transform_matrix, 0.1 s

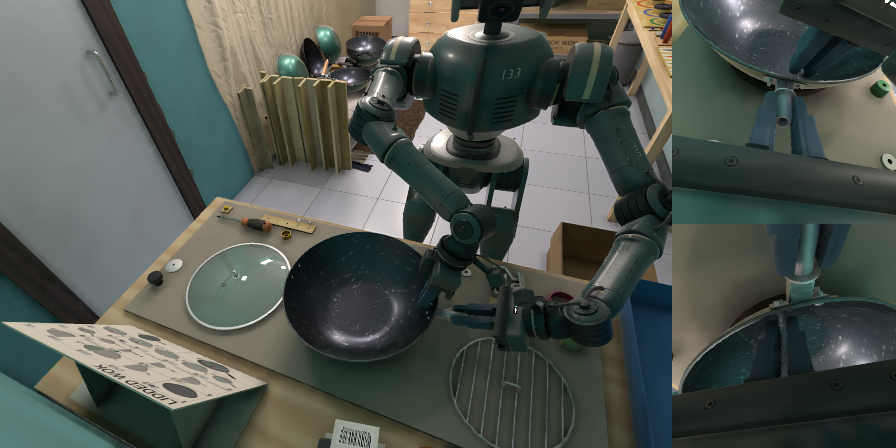R 562 -4 100, 19 -28 -94, 98 12 17, 8. L 581 68 104, 0 -91 -42, -100 0 0, 14. Base. Camera 1004 55 748, -63 -35 -69, -40 91 -10
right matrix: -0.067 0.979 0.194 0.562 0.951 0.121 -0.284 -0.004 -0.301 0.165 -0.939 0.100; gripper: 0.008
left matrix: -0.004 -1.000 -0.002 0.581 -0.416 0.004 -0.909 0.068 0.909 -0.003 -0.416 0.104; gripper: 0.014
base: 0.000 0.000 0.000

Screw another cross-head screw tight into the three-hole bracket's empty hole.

right matrix: -0.076 0.978 0.193 0.561 0.956 0.127 -0.265 0.002 -0.284 0.165 -0.945 0.097; gripper: 0.005
left matrix: 0.000 -1.000 -0.001 0.578 -0.421 0.001 -0.907 0.065 0.907 0.001 -0.421 0.103; gripper: 0.000
